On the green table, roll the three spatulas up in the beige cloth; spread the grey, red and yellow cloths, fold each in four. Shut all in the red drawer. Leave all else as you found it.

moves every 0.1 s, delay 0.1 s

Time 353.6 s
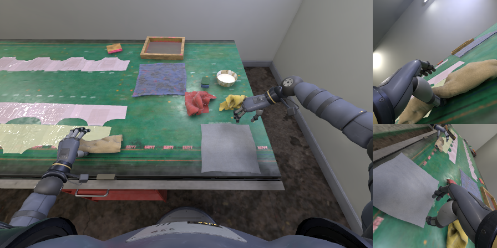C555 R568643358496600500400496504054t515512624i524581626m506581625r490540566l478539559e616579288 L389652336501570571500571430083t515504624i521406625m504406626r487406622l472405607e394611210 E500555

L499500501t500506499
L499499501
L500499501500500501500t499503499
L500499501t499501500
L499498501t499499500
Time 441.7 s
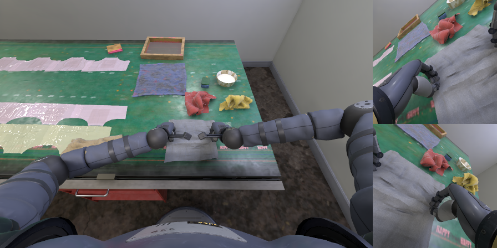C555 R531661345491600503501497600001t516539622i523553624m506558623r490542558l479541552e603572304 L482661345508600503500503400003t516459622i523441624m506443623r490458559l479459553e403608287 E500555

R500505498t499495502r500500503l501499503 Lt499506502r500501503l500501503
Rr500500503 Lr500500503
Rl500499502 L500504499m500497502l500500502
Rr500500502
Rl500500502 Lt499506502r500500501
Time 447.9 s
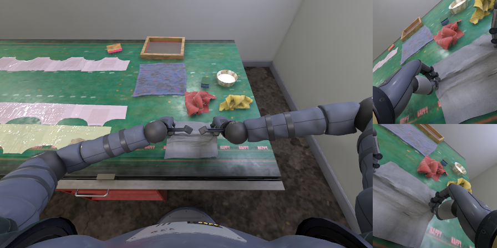C555 R531650344491600505500495600000t515543622i525551625m505554624r490543556l478542551e606566303 L482650344507600503500503400000t516451621i524446624m505449623r490457556l478458551e402605289 E500555

R500497500e501499500 L500497500
R500498501500500500500
hold
R500500500 L500500500
hold
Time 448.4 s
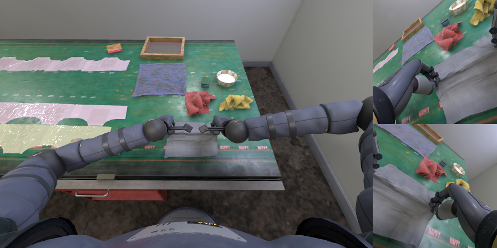C555 R531648345491599505501495600000t515543622i525551625m505554624r490543556l478542551e606565303 L482648345507600503500503400000t516451621i524446624m505449623r490457556l478458551e402604290 E500555

L500499500501500500500
R500498501501500500500 L500497501
R500495502 L500495501502500500500
R500491503502500500500 L500492503503500500500
R500489504503500500500 L500490504503500500500
R500489504503500500500 L500489504503500500500
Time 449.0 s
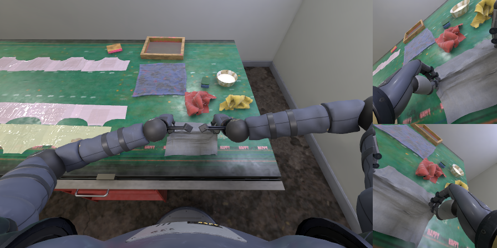C555 R531646346491599507501493600000t515543622i525551625m505554624r490543556l478542551e607564303 L482646346507600506500506400000t516451621i524446624m505449623r490457556l478458551e402604290 E500555

R500489504503501500500 L500489504503500500500e499495505
R500489505503501500500 L500488505503500500500
R499489505503500500500 L500488505503500500500
R499489504503500500500e501492501 L500489504503499500500
R500489504503500500500 L500489504504499500500
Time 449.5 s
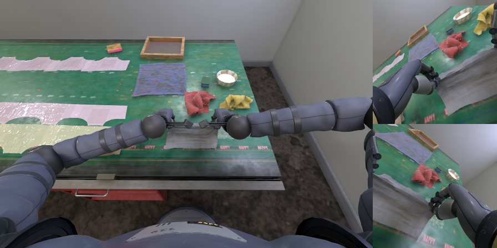C555 R531640348491599513502487599000t515543622i525551625m505554624r490543556l478542551e608562303 L482640348507599511500511401000t516451621i524446624m505449623r490457556l478458551e402602292 E500555

R500489505503500500500 L501489505504500500500
R500489505503500500500 L500489505503500500500
R500489505503501500500 L500489504503500500500
R500490504502501500500 L500490504503500500500
R500491503502500500500 L500491503503500500500
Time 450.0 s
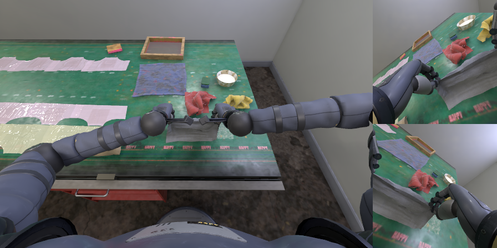C555 R531634351492598519502481598000t515543622i525551625m505554624r490543556l478542551e608560303 L482634351507598518501518402000t516451621i524446624m505449623r490457556l478458551e402601293 E500555

R500493502 L500493502502500500500
R500497501501500500500
L500499501
hold
hold
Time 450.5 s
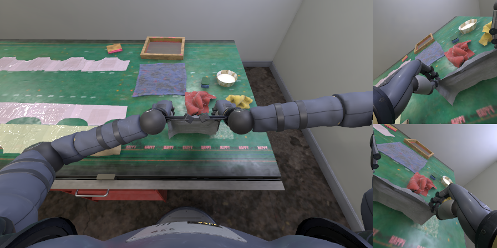C555 R531631353491597521502479598000t515543622i525551625m505554624r490543556l478542551e608559303 L482631352507598521501521402000t516451621i524446624m505449623r490457556l478458551e402600294 E500555

hold
hold
hold
hold
R500500507501500500500 L500500507501500500500
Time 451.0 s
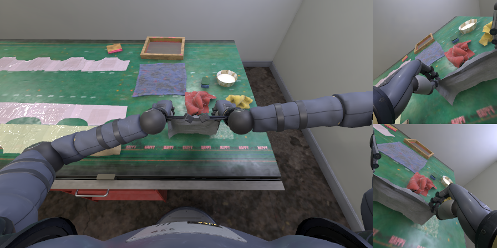C555 R531631352492597521502479598000t515543622i525551625m505554624r490543556l478542551e608559303 L482631352507598521501521402000t516451621i524446624m505449623r490457556l478458551e402600294 E500555

R500500515502500500500 L500500514502500500500
R499500520502500500500e494498505 L501500519503500500500
R500499521503500500500e494497505 L500500521503499500500
R500499518504500500500 L499500518504499500500
R500499513504501500500 L500500512504500500500
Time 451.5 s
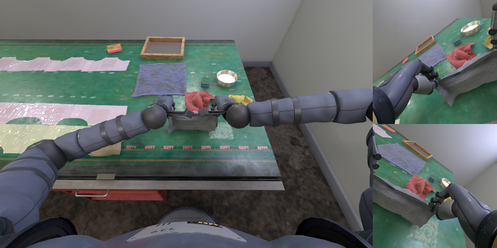C555 R531631360492597524502476597000t515543622i525551625m505554624r490543556l478542551e606559304 L483631360507597524501524403000t516451621i524446624m505449623r490457556l478458551e404600295 E500555

R500500507504501500500 L500500507504500500500
R500501503504500500500 L500500504504500500500
R500505498504500500500 L500505498504500500500
R500508494504501500500 L500509493504500500500e497504494
R500509489504501500500 L500510489504500500500e496505493
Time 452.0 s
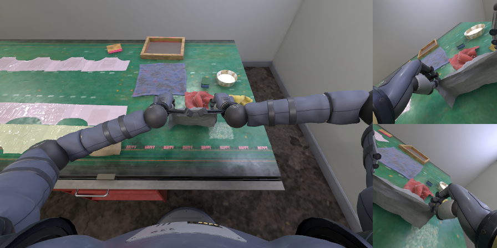C555 R531632364492595531503469595000t515543622i525551625m505554624r490543556l478542551e605561305 L482632364507595532502531405000t516451621i524446624m505449623r490457556l478458551e404601295 E500555

R500509487504500501500 L500509487504499500500e497507492
R500508486504500500500 L500508485503499500500
R500506485503500500500 L500505485503500500500
R500506485502500500500 L500506485503500500500
R500506485503500500500e501506498 L500506485503500500500
